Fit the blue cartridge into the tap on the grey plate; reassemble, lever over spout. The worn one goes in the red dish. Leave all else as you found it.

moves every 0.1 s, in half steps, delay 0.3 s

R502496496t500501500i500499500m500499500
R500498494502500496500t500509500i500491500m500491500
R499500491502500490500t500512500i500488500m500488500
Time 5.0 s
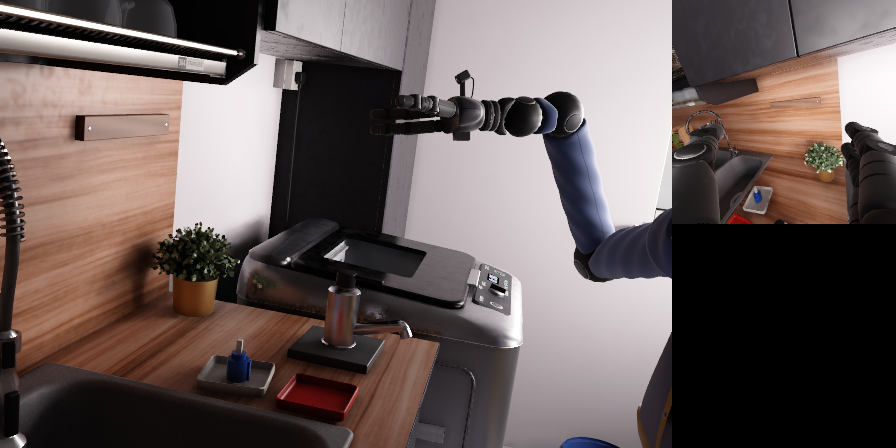C511 R529508587402508482484527595152t500408677i515590678m485590678e668578653

R498504488502502486500t500511500i500489500m500489500
R496508488502502484500t500508499i500490499m500490499
R495510487502502484500t500507500i500489500m500489500
R495510487502500486500t500506500i500489500m500489500
R495512485502500486500t500506500i500489500m500489500
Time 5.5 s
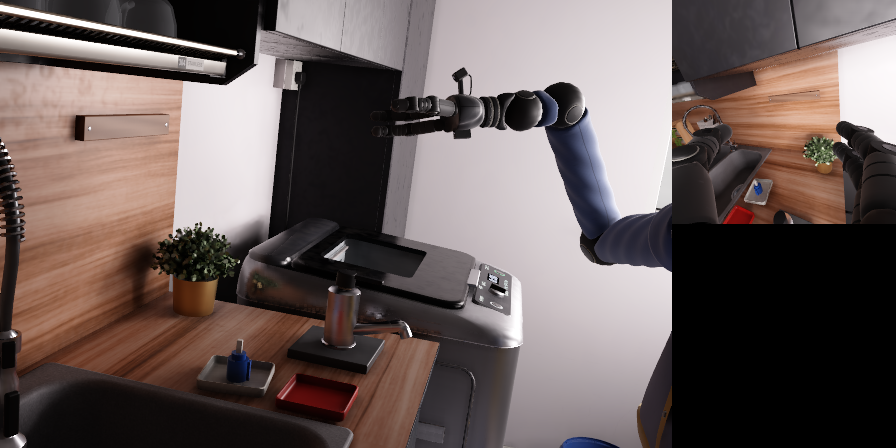C511 R529510586403515483487527595134t500421677i515577679m485577679e671568655

R496512488502502486500t500507500i500489500m500489500
R496508490500502489500t500508500i500489500m500489500e495472502
R494506489501500492500t500508500i500489500m500489500e473502502
R494508489501500492500t500508500i500489500m500489500e478500502
R496508490501502492500t500509500i500488500m500488500e478498502
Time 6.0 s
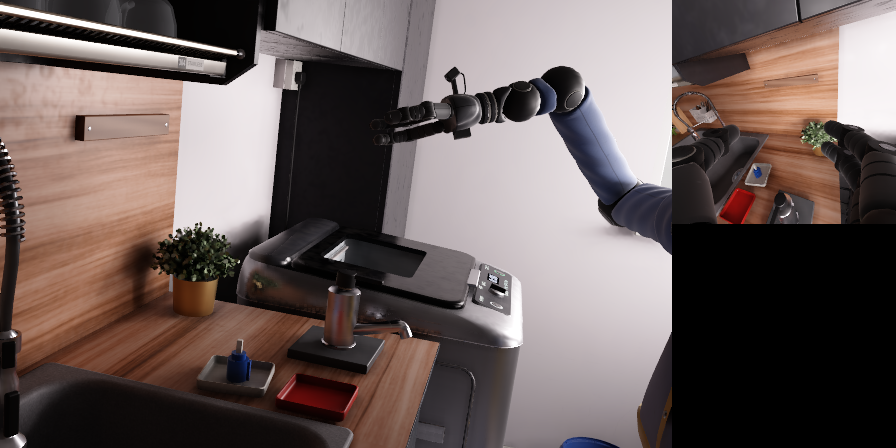C511 R528514584405528485493527596107t500431677i515560678m485560678e679545658

R498506488502502490500t500509500i500488500m500488500e471500503
R498508488502502490500t500509500i500488500m500488500
R498508490501502492500t500509500i500488500m500488500
R496508490501502492500t500511500i500495500m500495500
R496510488500502489500t500511500i500494500m500494500
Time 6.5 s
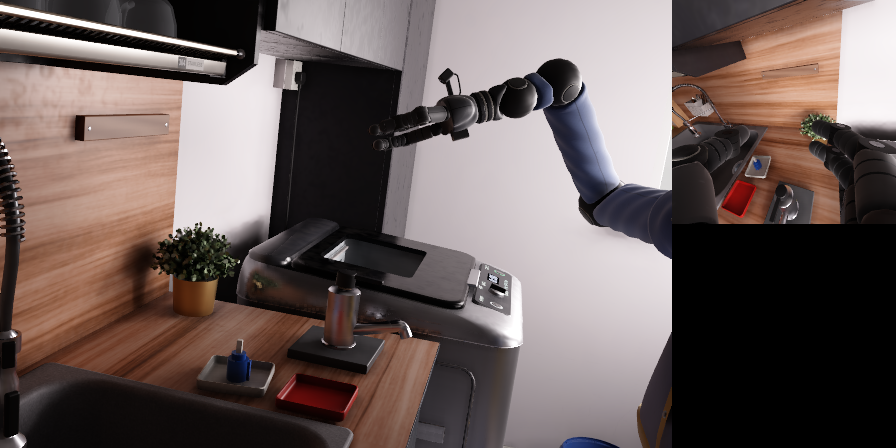C511 R527517583408535486495527596077t500444677i515544678m485544678e668546659

R494518484502502486500t500512500
R492524482503502482500t500504499i500498499m500498499
R492524482503502482500t500511498i500490498m500490498e447488497
R492522482503504482500t500505500i500499500m500499500e471466501
R494522482502504484500t500509498i500494499m500494499e487454501
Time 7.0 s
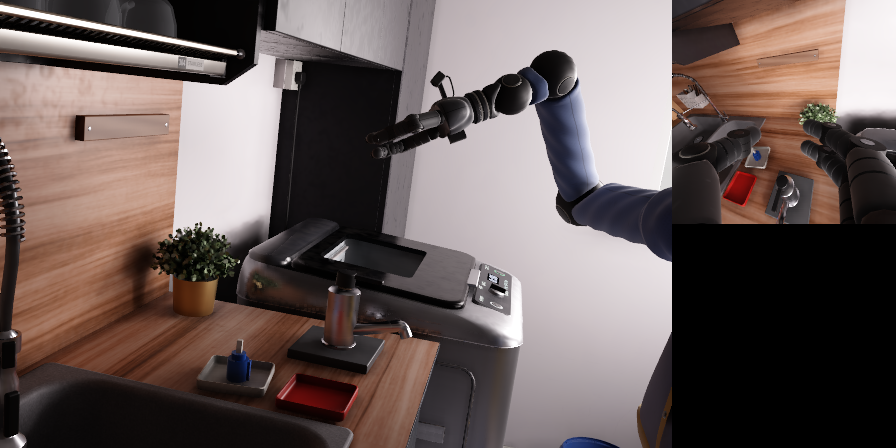C511 R525522580411544487499526597051t500460677i515533678m485533678e654547659

R496520483502504484500t500500501i500504501m500504501
R495524485502502486500
R493520486504502486500t500498501
R493524486504502486500e522432500
R496522483502504486500e514430497
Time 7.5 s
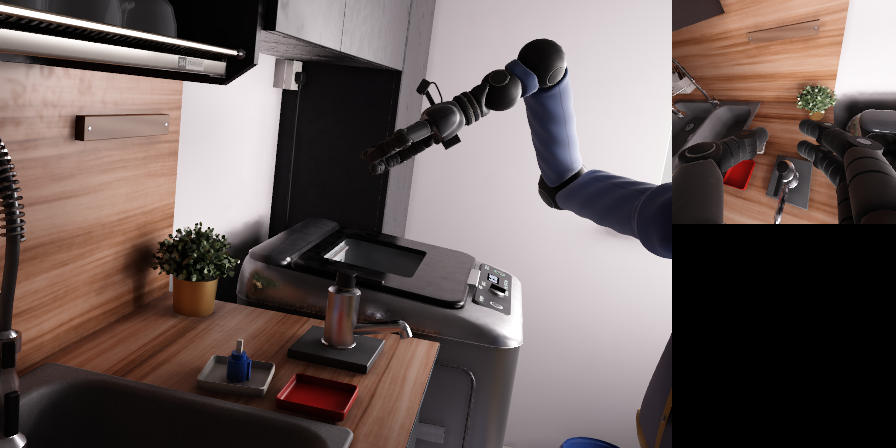C511 R523529577419557491506524597040t500467676i515530678m485530678e642539658

R497524481502504484500e503442499
R494528484502502484500e492452492
R491524485502502484500e490454494
R492528484502504484500e486452492
R491534479503504482500e478444486
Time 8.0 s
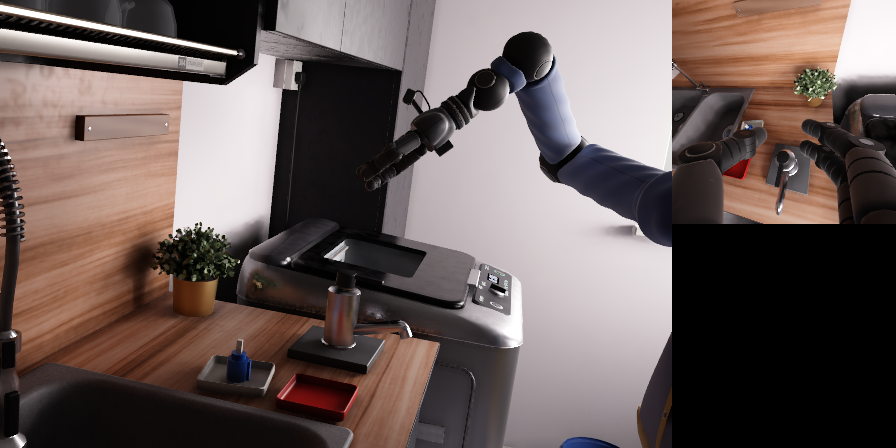C511 R521537574427568494511520597044t500466677i515532678m485532678e639523658

R490542476505506478500e466436482
R488548476506506474500e455434477
R486558472506506470500e442428467
R484570472508508466500e430424460
R484578472508510464500e423418451
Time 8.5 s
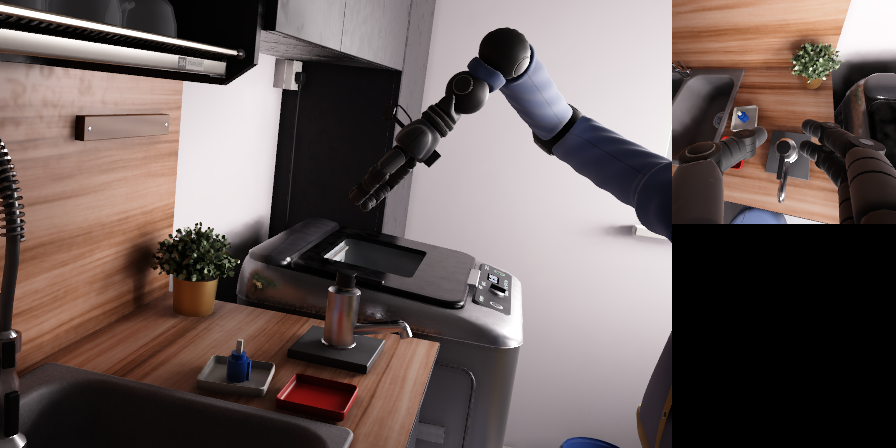C511 R518548570439580499518515597044t500466677i515532678m485532678e632507654

R487578475509510467500e424418443
R492562482507508473500e443434450
R498544490505504483500e464458466
R502522496502502490500e485480485
R503504499
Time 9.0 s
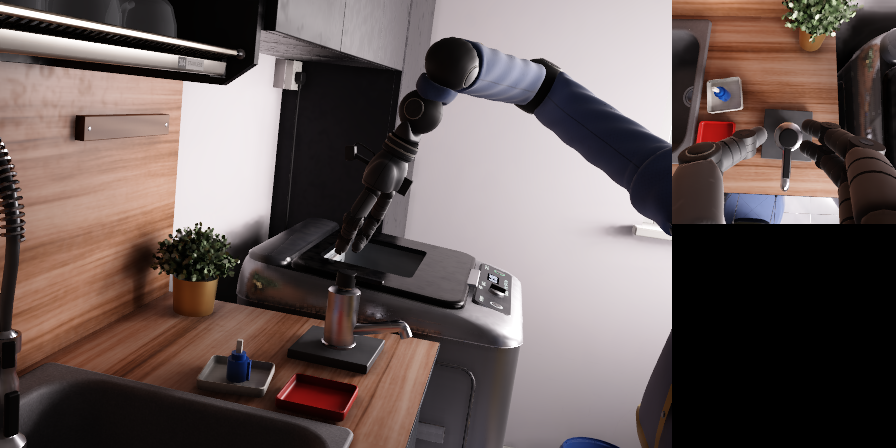C511 R515568564466594509529502596044t500466677i515532678m485532678e612485641

R503498497500500500500
hold
R502500496
R506514500500502500500e508498501
R511530505t500503500i500497500m500497500e513488499
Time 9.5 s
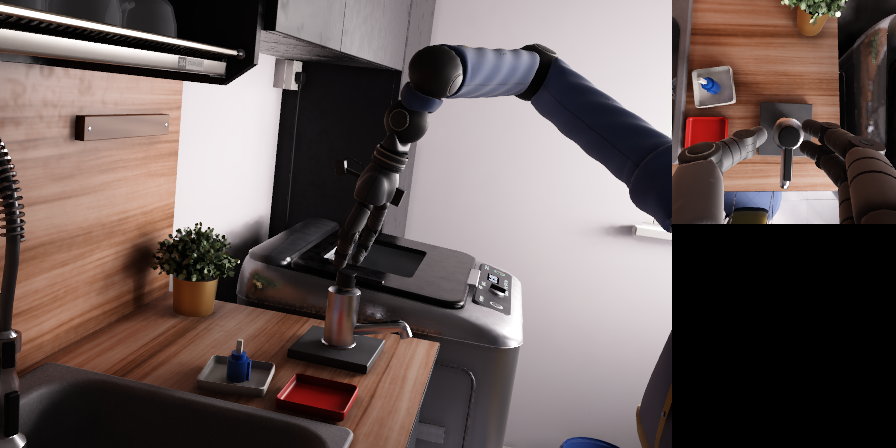C511 R515573564472595510530499595044t500466677i515532678m485532678e607478636

R509536504502502501500t500505499i500496499m500496499e512484498
R504534502t500503500i500498500m500498500e506484496
R502520496t500506499i500495499m500495499e503490497
R502504496t500499500i500500501m500500501
hold
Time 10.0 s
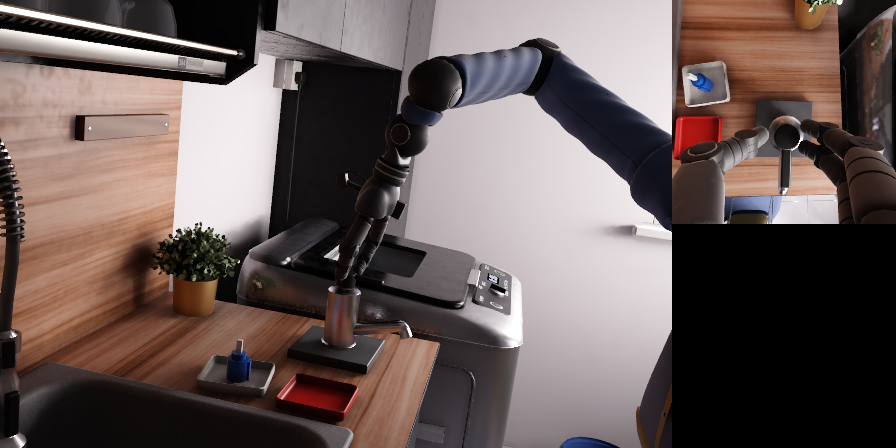C511 R516579565472595511531498595038t500469676i515530678m485530678e608475635

Rt500503500i500497500m500501500
Rt500507501i500493500m500499500
Rt500507498i500493498m500493498
Rt500517494i500485495m500482495
Rt500521490i500482493m500480493
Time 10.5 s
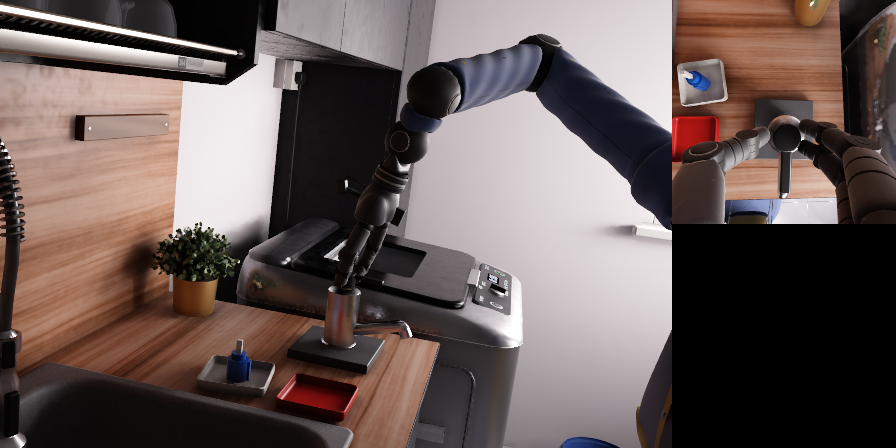C511 R516581565472595511531498595034t500472676i515527678m485529678e608473634

Rt500520492m500483495
Rt500521491i500482494m500482494
Rt500521492
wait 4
R502492494
R503492493
Rt500522491i500481494m500480494
Rt500525489i500478492m500477492
Rt500528487i500475490m500475491
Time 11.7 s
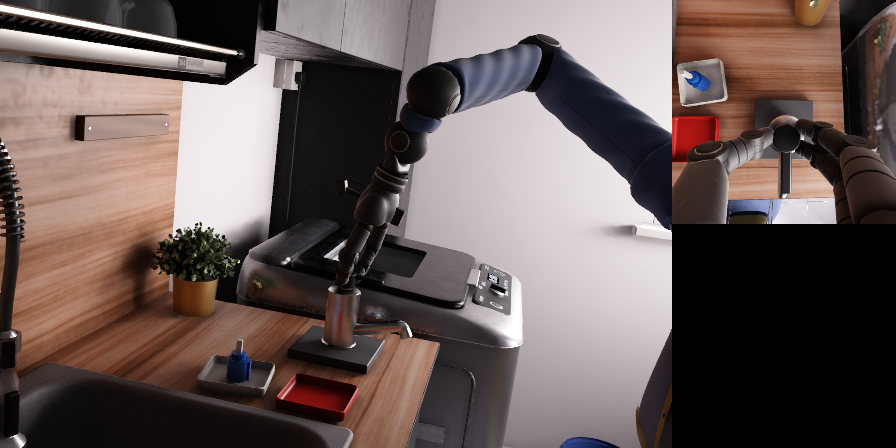C511 R516581565472595511531498595025t500477675i515523678m485525677e608473634

Rt500529486i500474490m500473490
R502490494499500497500i500474489
R500486494499500491500
R499474493500500489500e492476484
R499458491e507454477
R495438502501500498500e523450481
R484424522e532466492
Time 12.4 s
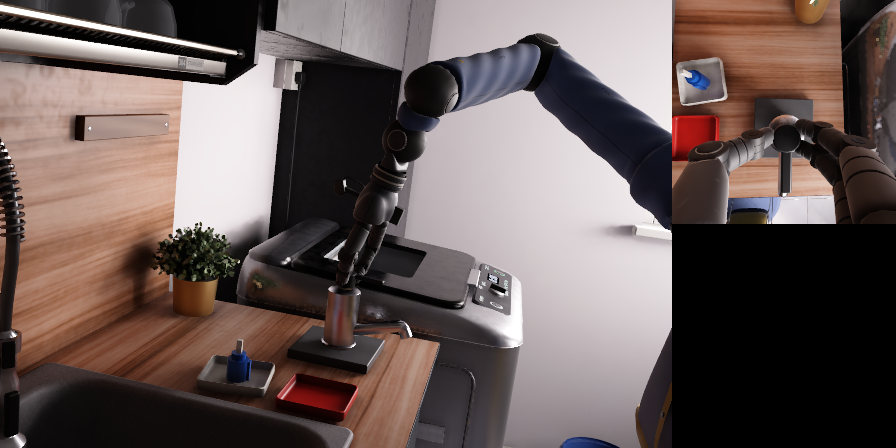C511 R516581565475596511531497595024t500477675i515523678m485525678e606473633

R470450546t500527488i500476491m500475490e523496507
R458504565t500521491i500481493m500479492e506526518
R454546570t500524489i500479492m500477491e493540523
R459564561t500527487i500476491m500475490e486548522
R466568551t500529486i500475490m500474489e482562527
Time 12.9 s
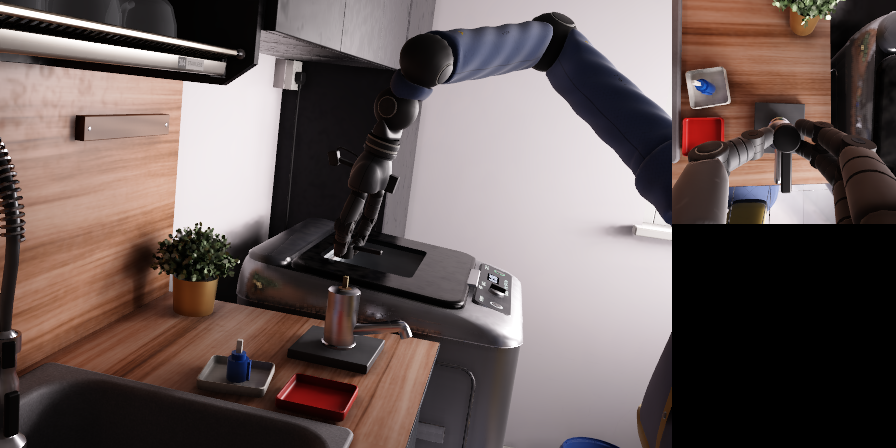C511 R513568569478597511531496595024t500477675i515523678m485525678e611463629

R470578546
R473586545
R475592539
R480594533e479554513
R486594522e478550510
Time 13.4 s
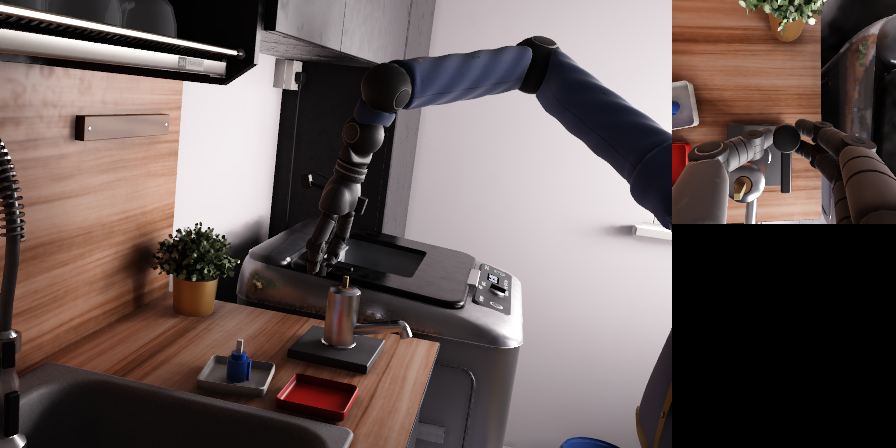C511 R502585585479597511531496595024t500477675i515523677m485524678e607476635

R494582510e482552512
R497560501e488552514
R501534498t500518493i500485495m500484495e495538511
Rt500503499i500497499m500497499
R503500497t500499500i500501500m500501500
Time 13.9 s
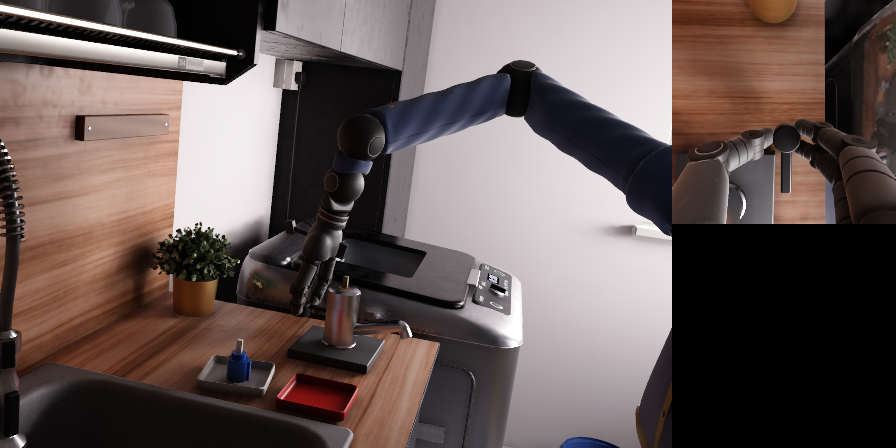C511 R497610594479597511531496595024t500477675i515523677m485524678e601489638

Rt500498500i500502500m500502500
Rt500497500i500503500m500503500
Rt500496500i500505500m500504500
Rt500495500i500505500m500504500
hold
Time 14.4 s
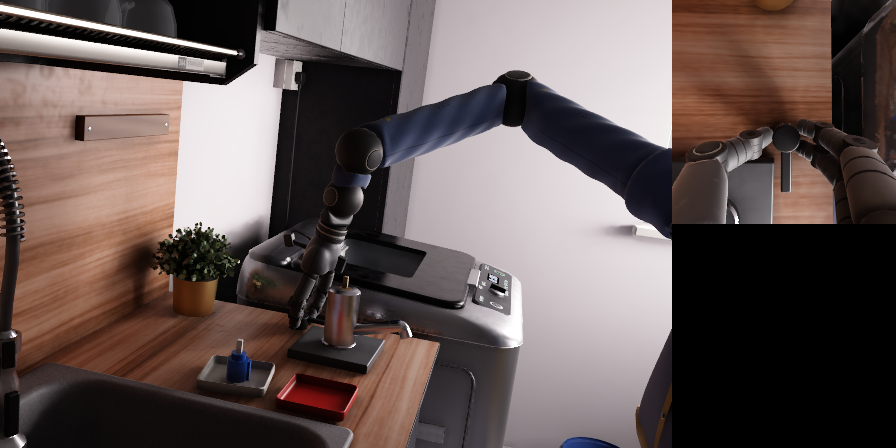C511 R497614594478597511531496595029t500474676i515525678m485526678e601493639

Rt500498501m500501500
Rt500499501
hold
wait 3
R501498498
hold
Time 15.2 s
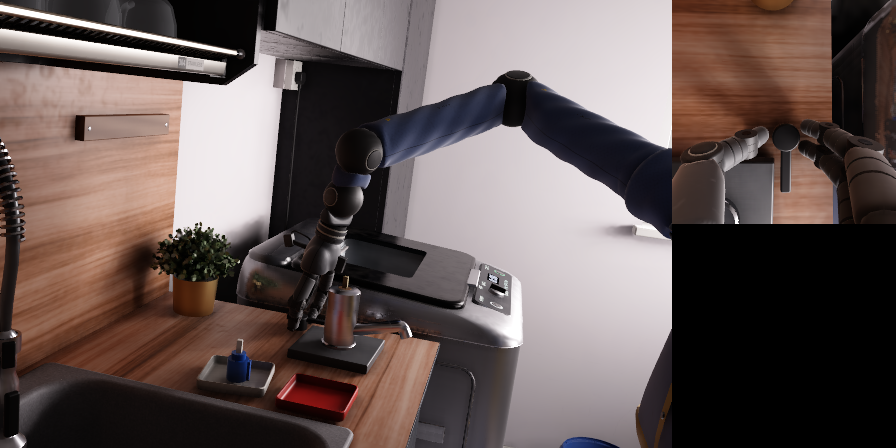C511 R496614594478597511531496595040t500468677i515530678m485531678e601493639

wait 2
R502480496t500493500i500507500m500506500
R502458496t500486500i500514500m500514500
R507426488
R516402478501500503500
R527394461e528452494
R537402448499500502500e525452491
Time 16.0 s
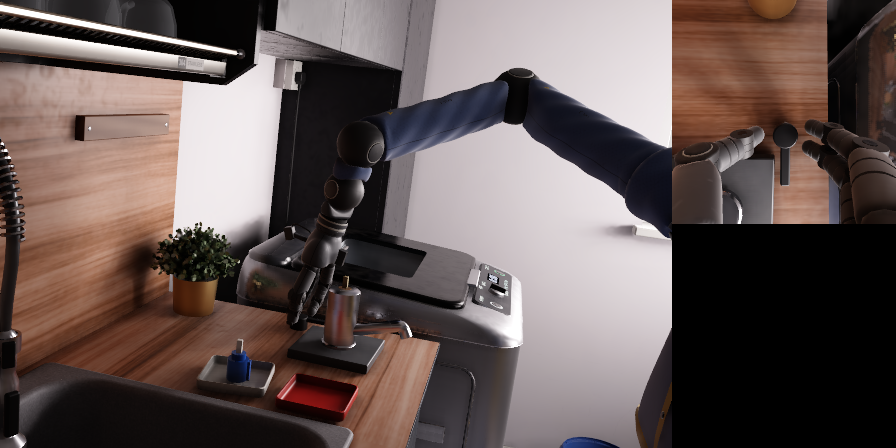C511 R497609594478597511531496595057t500459677i515539678m485539678e602492639

R543412433499500502500e523458492
R548424427499500502500e520464493
R555436421500500504500e515464489
R556448417e509468489
R548470431499498502500e506480492
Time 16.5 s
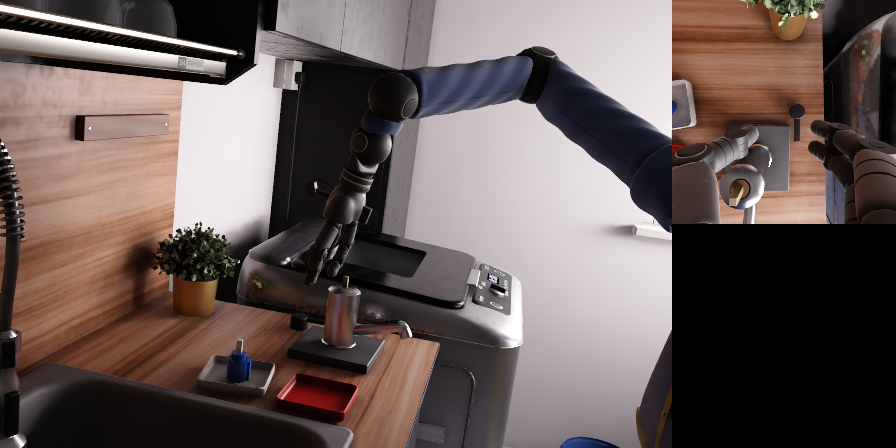C511 R505584582475596511532497595067t500455677i515544678m485544678e609480637

R534490449497498501500
R518500473
hold
hold
R502498496500500500500
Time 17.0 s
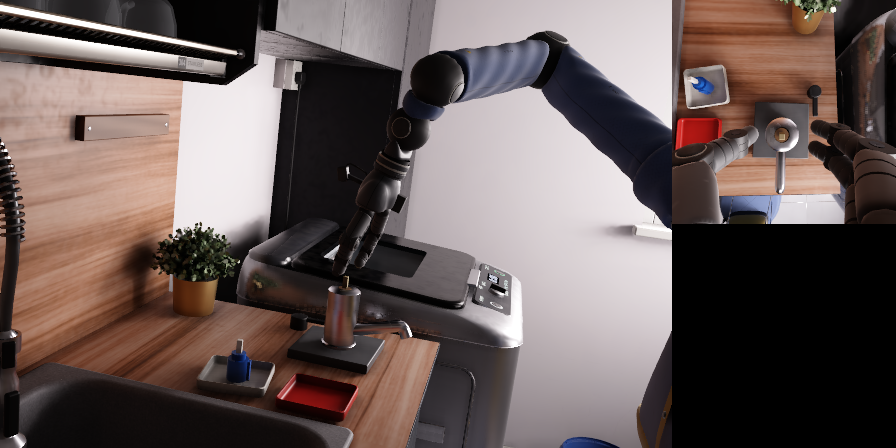C511 R516576566471595511531499595067t500455677i515544678m485544678e611472634

hold
R502500496
R502512496
R502528496
R502548496
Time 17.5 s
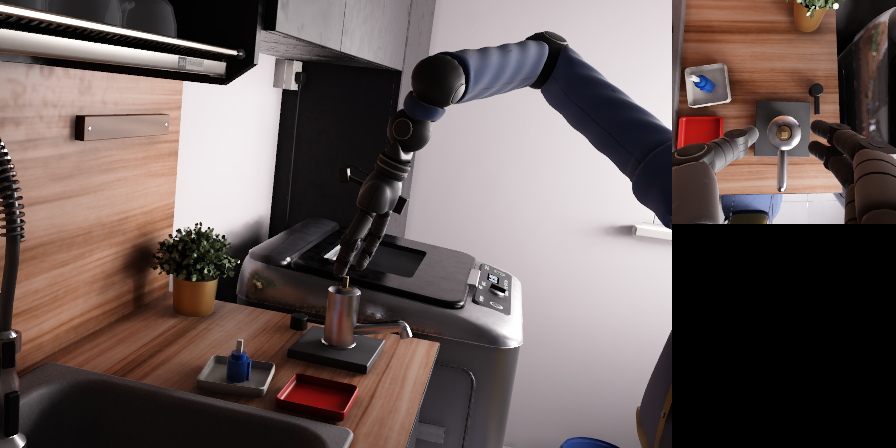C511 R516576565471595511531499595067t500455677i515544678m485544678e611472634

R502560496m500499500e482532508
R502552496t500505500i500496500m500496500e486526507
R502534496t500502500i500498500m500497500
R503514497t500507499i500495500m500495499
Rt500499500i500499500m500499500
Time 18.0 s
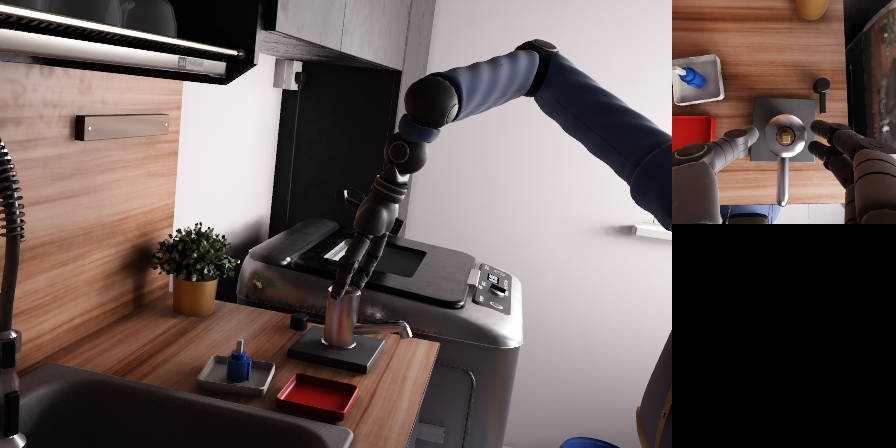C511 R516588565472595511531499595067t500455677i515544678m485544678e607476635

Rt500499500m500501500
Rt500504500i500496500m500496500
Rt500511500i500489500m500489500
Rt500508499i500494499m500494499
Rt500517495i500486497m500486497
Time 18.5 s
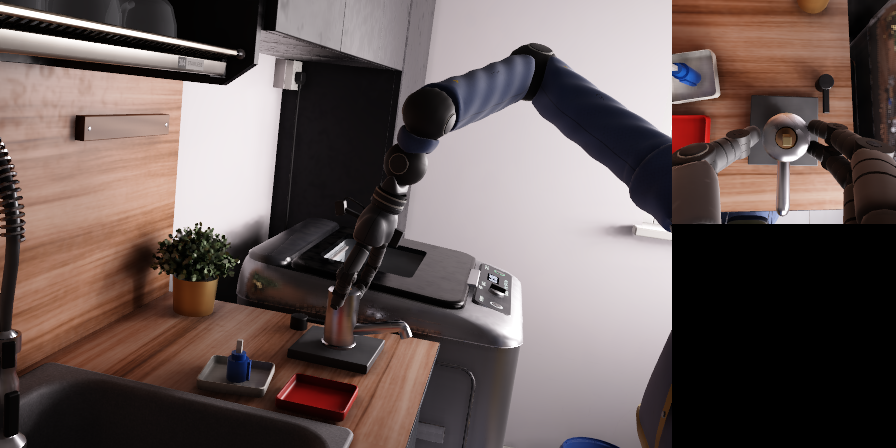C511 R516591565471595511531499595061t500458677i515541678m485541678e606478635

Rt500530489i500477493m500477493
Rt500532487i500474492m500474492
Rt500534487i500471492m500471492
hold
hold
R502488496
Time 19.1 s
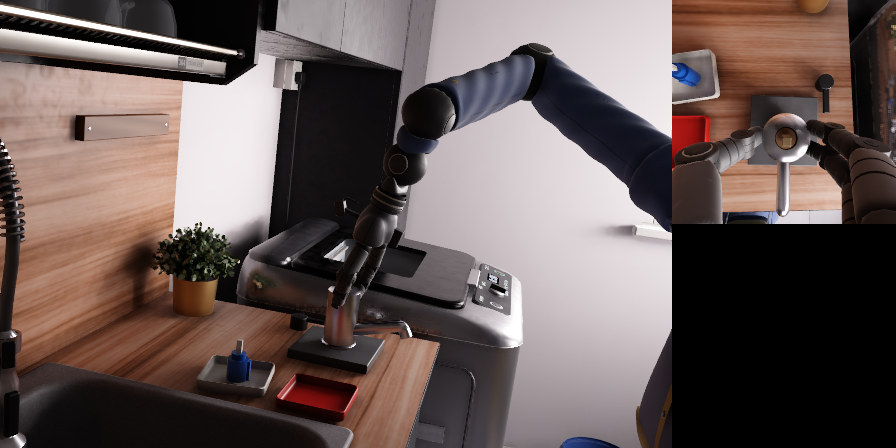C511 R516591565472595511531499595050t500464676i515537678m485537678e606478635

R502478496
R502462496
R503452499
R501436498
R495428496e520470493
R472438495e501470483
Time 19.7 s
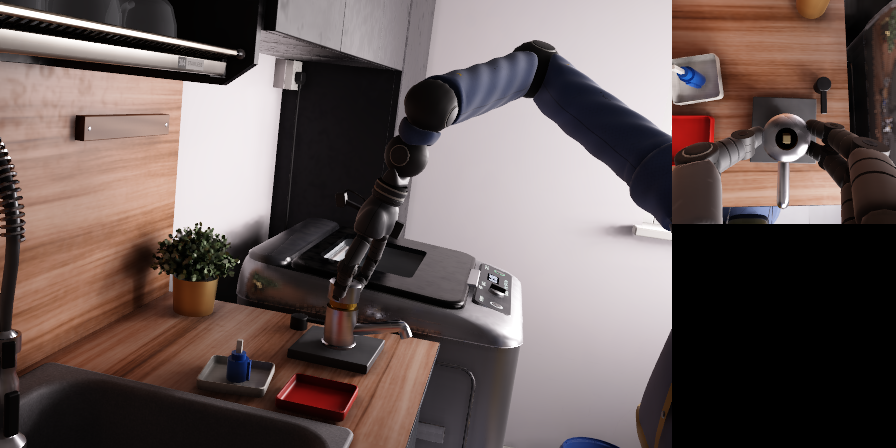C511 R516586565471595511531499595049t500465676i515536678m485536678e607477635

R444462494e474484478
R424500495e451502477
R417530496
R424550496
R431560495
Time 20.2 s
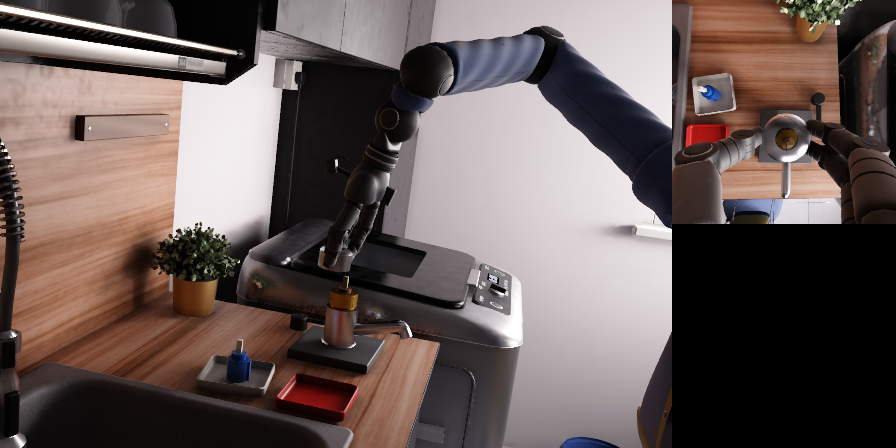C511 R508572564472595510531499595049t500465676i515536678m485536678e607470631

R440568494
R448574494e447540487
R457582495e453542489
R465586496501500503500
R479588498
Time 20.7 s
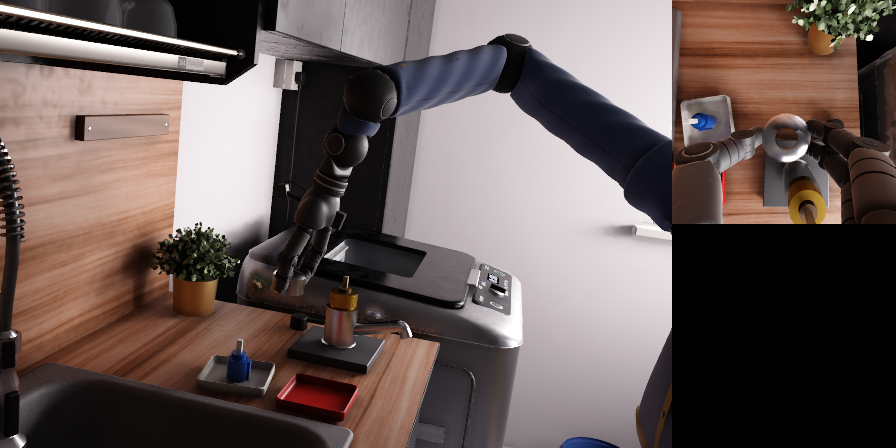C511 R489588564472596510531499595049t500465676i515536678m485536678e590476626

R490582498
R498562499
R501538498t500525492i500478494m500479494
R503516497t500509498i500492499m500493499
Rt500499500i500501500m500501500
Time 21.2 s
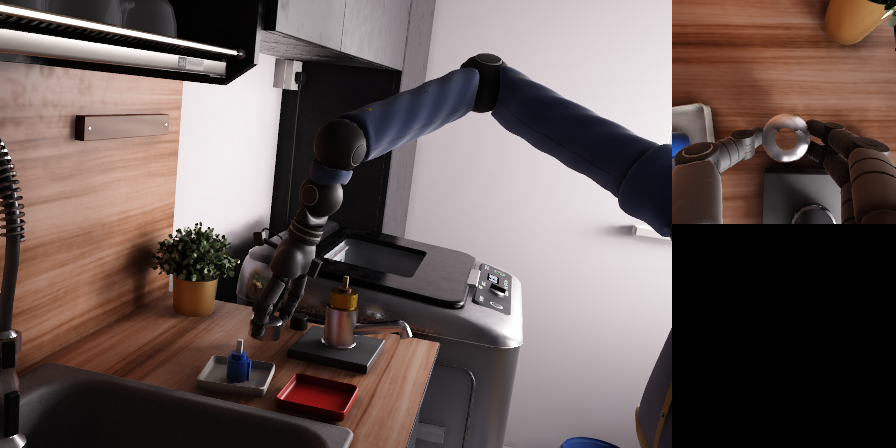C511 R482611564472595511531498595049t500465676i515536678m485536678e579487623

Rt500498500i500502500m500502500
Rt500497500i500503500m500503500
Rt500497500i500504500m500504500
R501498498t500495500i500504500m500505500
Ri500503500m500503501
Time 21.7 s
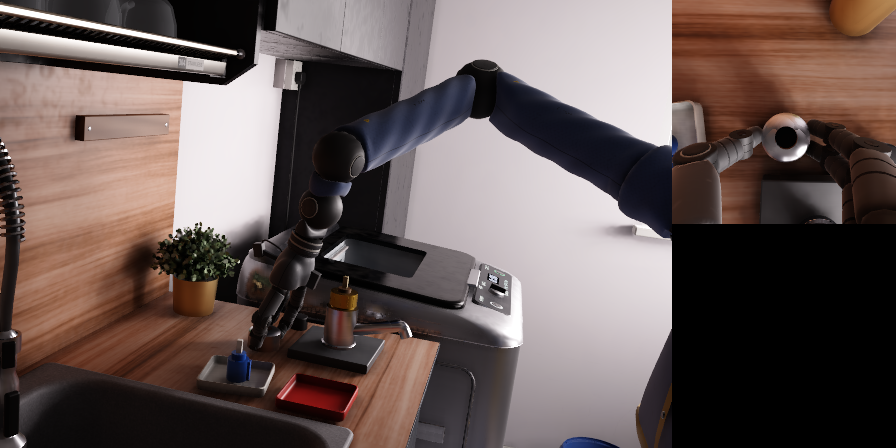C511 R482614564472595511531498595054t500462676i515539678m485538678e578491624

Rt500497501
hold
hold
Rm500500499
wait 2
R502474496e508486501
R502448496499504502500i500499500e513474499
R503420497494524504500t500504499i500497499m500497500e521468502
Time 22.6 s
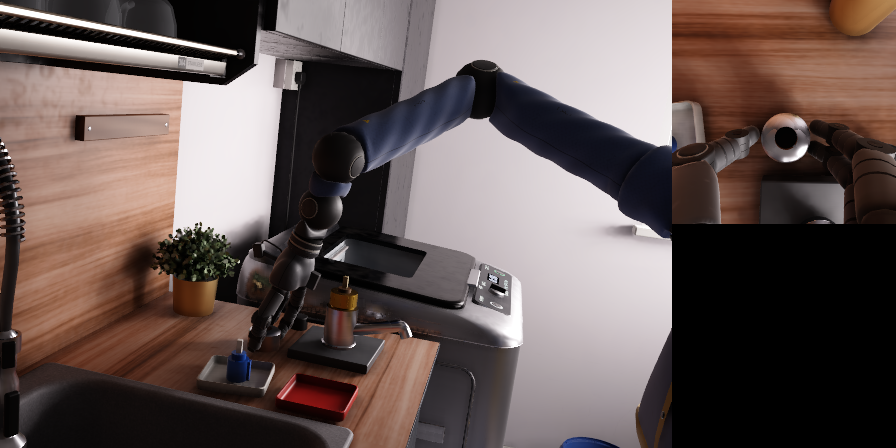C511 R482614564472595511531499595064t500456677i515543678m485542678e578491624

R507408499485546505500t500502500i500498500m500498501e526470504
R513402499478570506500t500505499i500496500m500497500
R520406498475586507500t500499500i500500501m500499500
R522418498473592508500t500499500
R525434497473592508500i500501500m500501500e525488513
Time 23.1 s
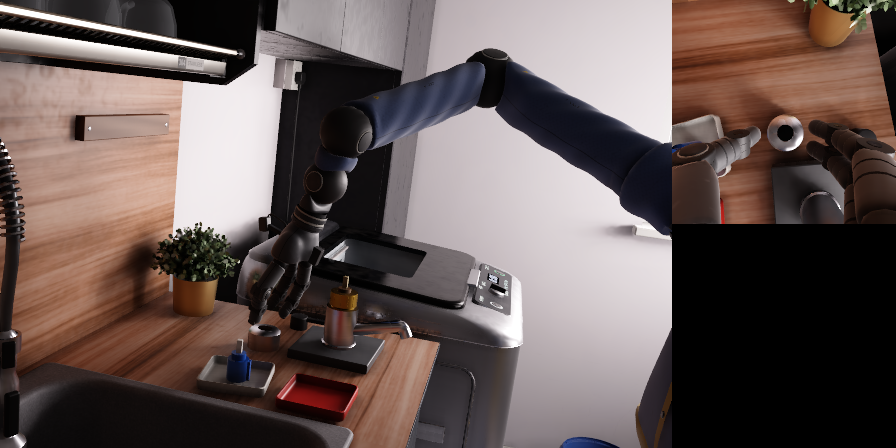C511 R482600564471595511547505588060t500458676i515541678m485541678e583483624

R529446499473594508500e523490512
R529454499473592508500e521496511
R529462499473590508500e522502516
R529470499473588508500e520504515
R529474499474586506500e521496511
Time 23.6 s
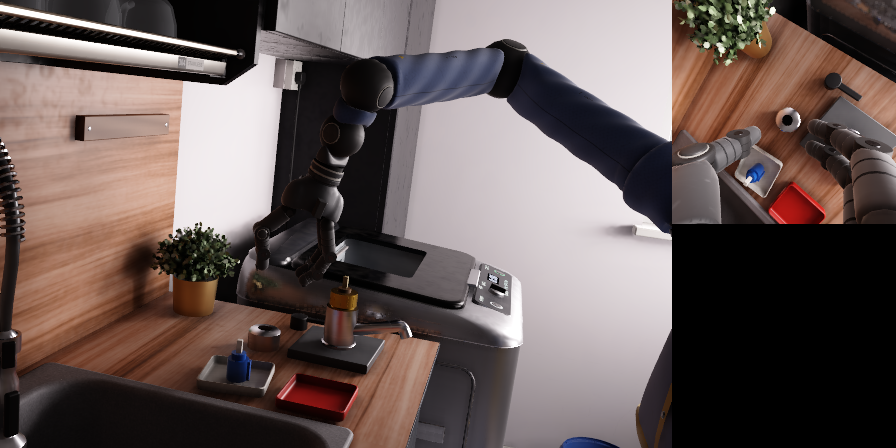C511 R488580564471595511594526522059t500458676i515540678m485540678e590478627

R530478500474586506500e527478503
R531480498475588507500e526480504
R531484498475588507500e522498514
R529488499474586506500e520506515
R529490499474586506500e527484507
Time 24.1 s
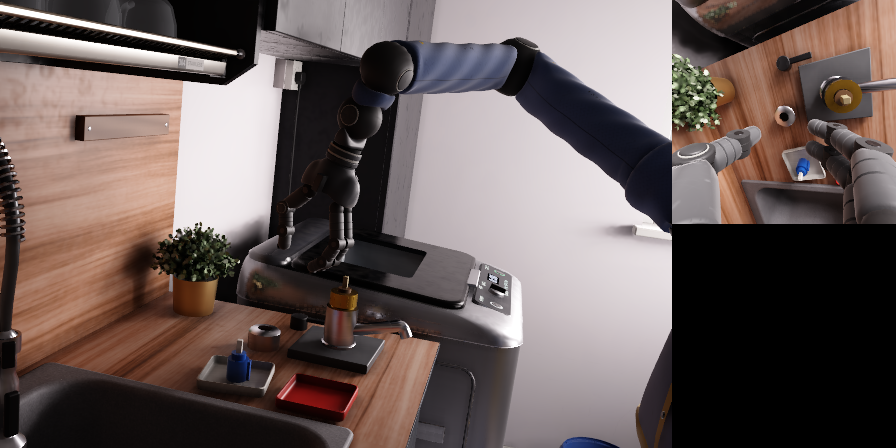C511 R496573565472596510576528441060t500458676i515540678m485541678e597476629

R530492500475588507500e527484507
R531492498475588509500e523500512
R531496498473588508500e520518519
R529498499474588506500e518518518
R528502501474588506500e521506513
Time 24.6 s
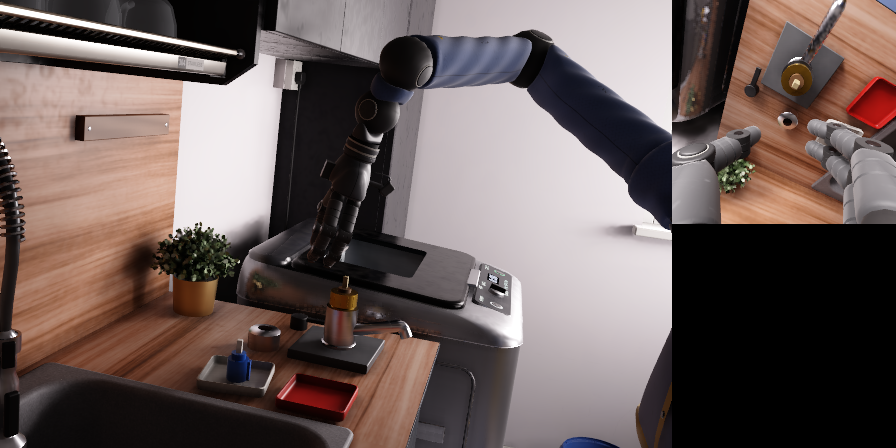C511 R503570565473596510506512401060t500458676i515540678m485541678e603472630

R527502498475586507500e526488506
R528502496475586507500e525492508
R526504496474588506500e519508512
R524508499474588506500e515520517
R522510500475586507500e513520516
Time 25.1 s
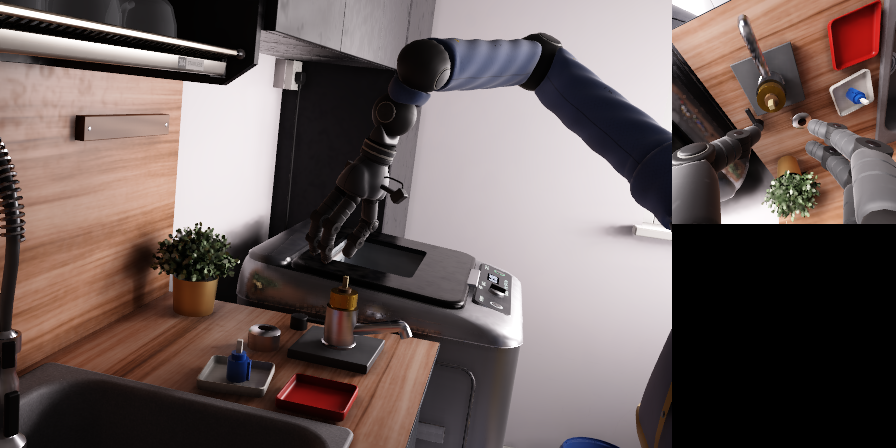C511 R511571566473596509432487428060t500458676i515540678m485541678e608472633

R515510500478574506500e515500506
R508508497482558506500e514486497
R504502495490534502500e507490499
hold
hold
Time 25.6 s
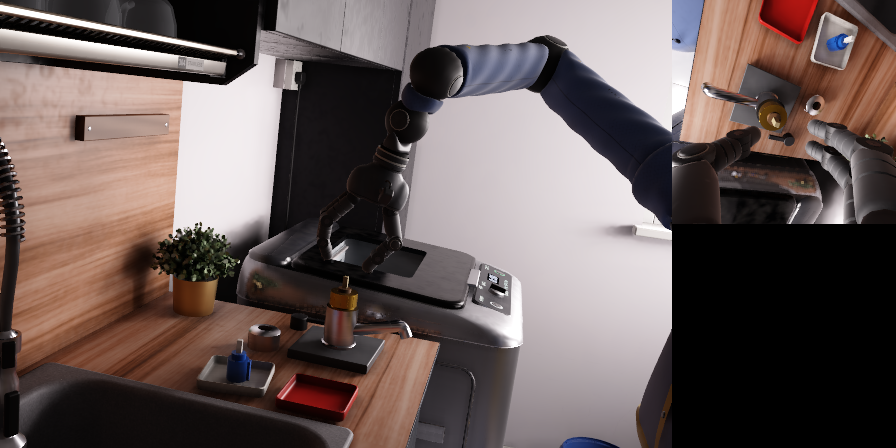C511 R516574566473596508404473500060t500458676i515540678m485541678e612473635

hold
hold
R501506498500500496500
R501516498498500490500
R499524497495500481500
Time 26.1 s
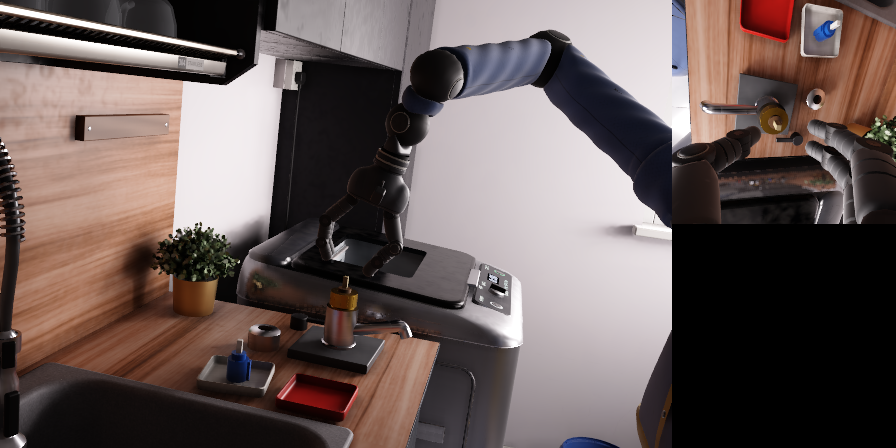C511 R517574566473596508405472516060t500458676i515540678m485541678e613471635

R498526499492500473500
R498528499493500471500
R501528498493500475500
R501534498496500483500e471514492
R503540499498500490500t500503500i500497500m500497500e479518498
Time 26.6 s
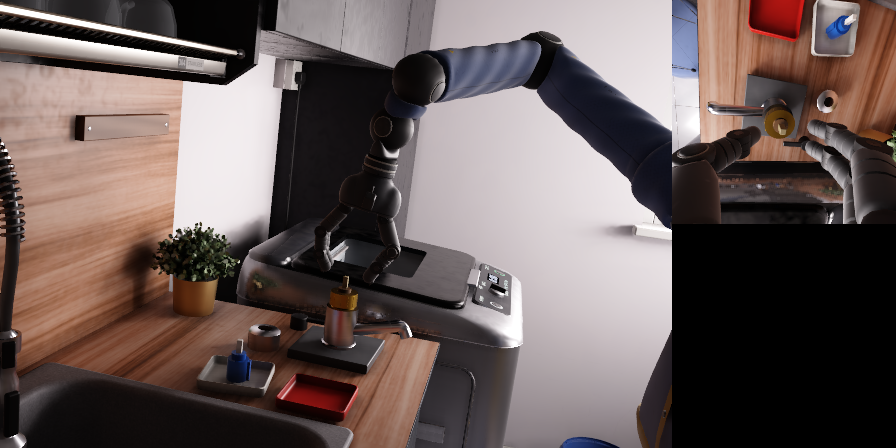C511 R516579566486599504402485516060t500458676i515540678m485541678e607472633

R501538498t500505499i500496499m500496499e487522505
R502528496t500502500i500498500m500497500e492520508
R502514496t500506499i500495499m500495499e498512506
Rt500499501i500500501m500500501
hold
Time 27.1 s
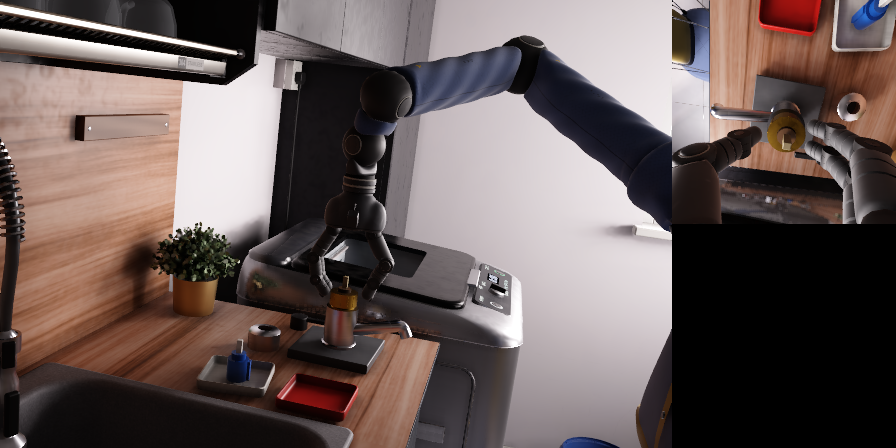C511 R517589566500600500401500517056t500460676i515538678m485539678e599476631

Rt500503501i500497501m500497501
Rt500511500i500488500m500488500
Rt500508498i500493498m500494498
Rt500518494i500485496m500486496
Rt500530488i500477492m500477492
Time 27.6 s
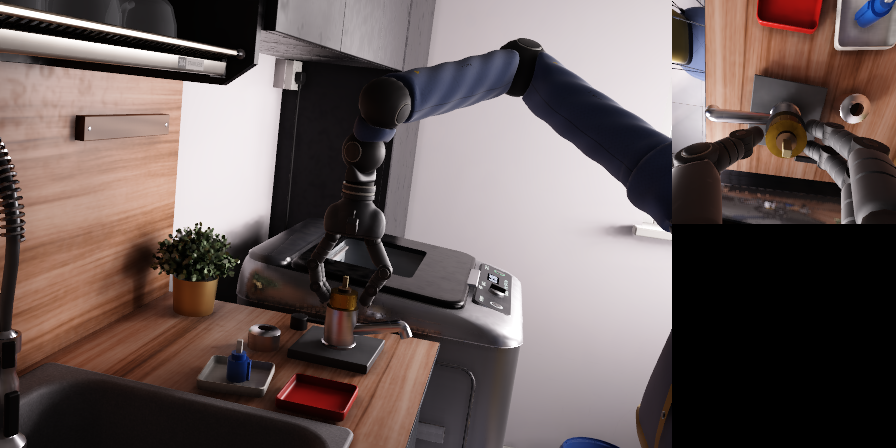C511 R517591566500600500401500517052t500462677i515537679m485537678e599477631

Rt500532486i500474491m500474491
Rt500533487i500472491m500473492
hold
Rt500532487
hold
hold
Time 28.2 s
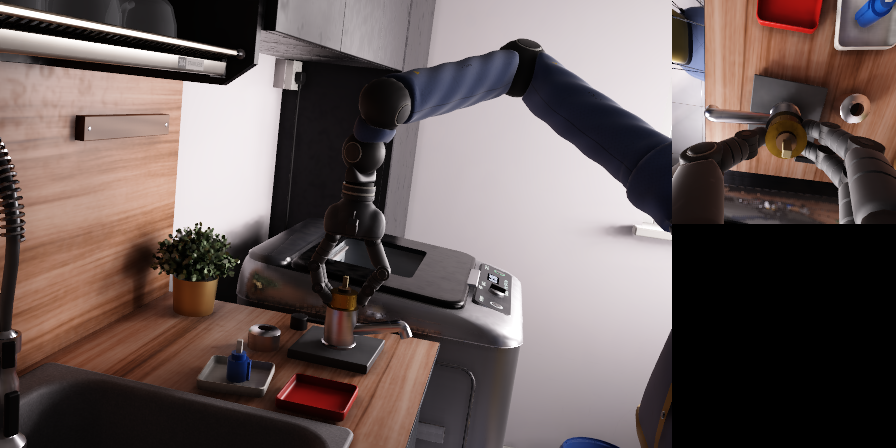C511 R517592566500600500401500517040t500469676i515531678m485531678e599477631

R501496498500484500500
R501496498500466500500
R501494498500438500500e503496499
R501494498500416500500
R501496498502406501500e503490497
R501496498502402501500
R501494498500402500500e502488494
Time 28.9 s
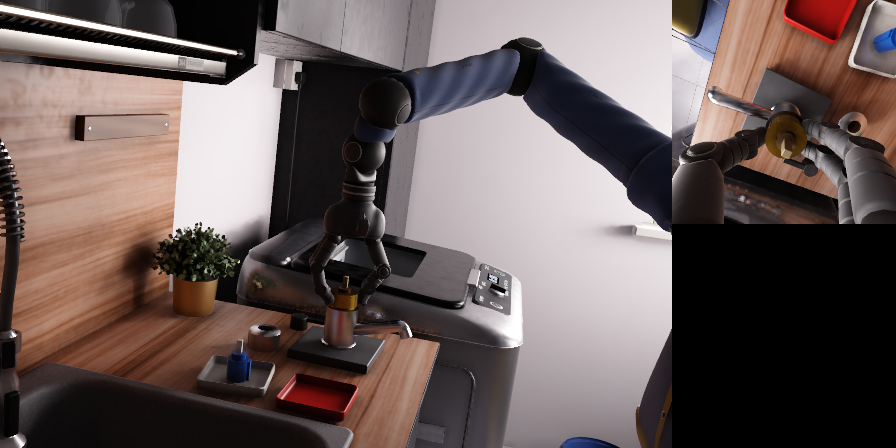C511 R517592566499600500401499483040t500469676i515531678m485531678e599476631

R501494498500402500500
R501496498502402501500e500488494
R499494497502404501500
R499494497500404500500e499486491
R499496497500402500500
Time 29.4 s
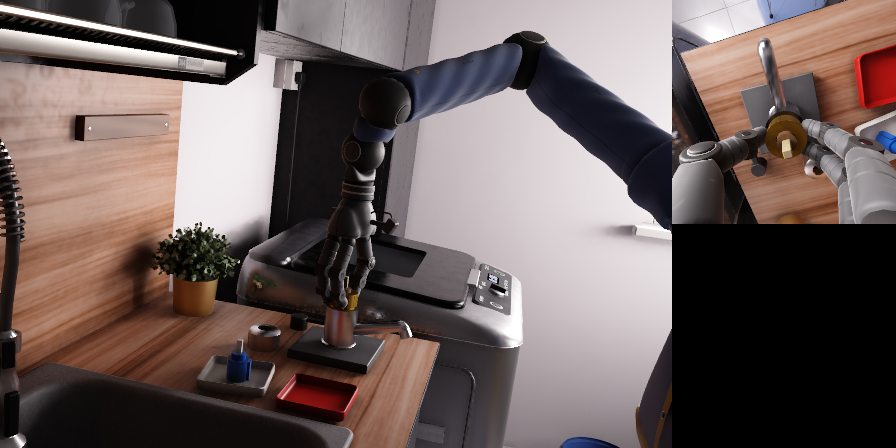C511 R516592566499600499452499412040t500469676i515531678m485531678e600473630

R500496496502402501500e499484491
R502494496502402501500
R500494496502402501500e499486491
R500496496502402501500
R502496496501404503500e500484489
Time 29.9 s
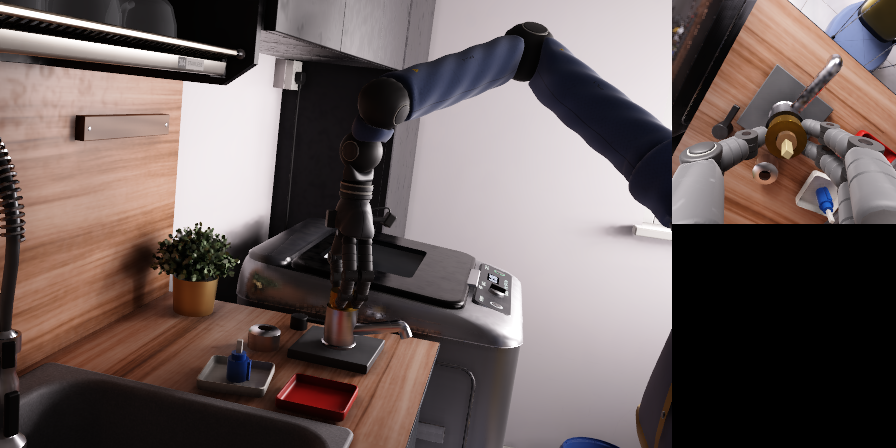C511 R516591566500600499538499407040t500469676i515531678m485531678e600469627

R502496496499402502500
R502496496502402501500
R502496496502402501500e497482486
R502496494501402503500
R502496494499402502500e503482488
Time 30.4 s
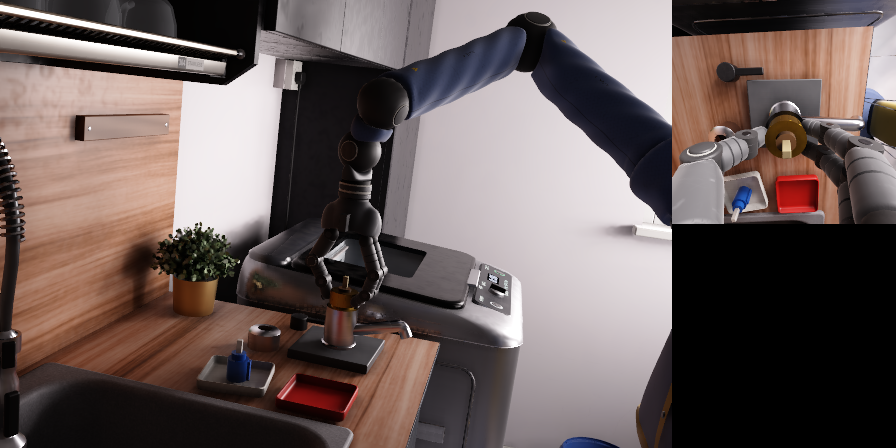C511 R515591566501600499596499473040t500469676i515531678m485531678e600464624

R503494497499404502500
R503496497501404503500
R503496497501402503500e500484489
R503496497499404502500
R503496497499402502500e503482488
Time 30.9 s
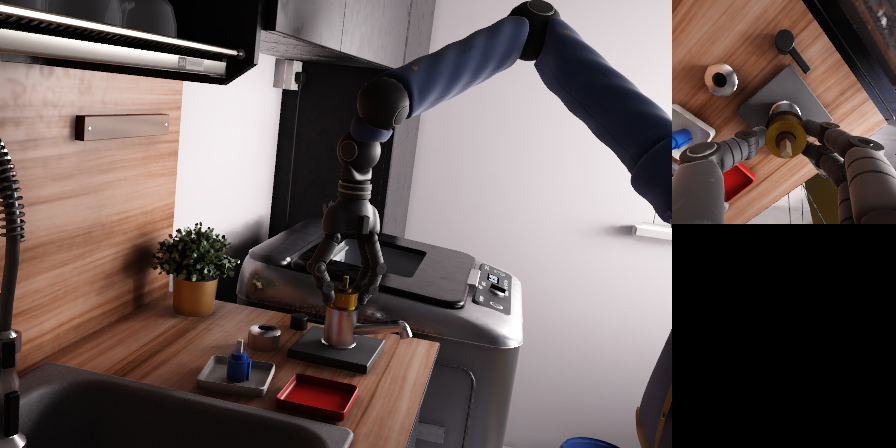C511 R516591565501600500581499558040t500469676i515531678m485531678e599459619

R503496497499402502500
R503496497499402502500
R503496497499402502500e505486489
R503496497500402500500
R503496497500408500500t500524492i500481494m500481494
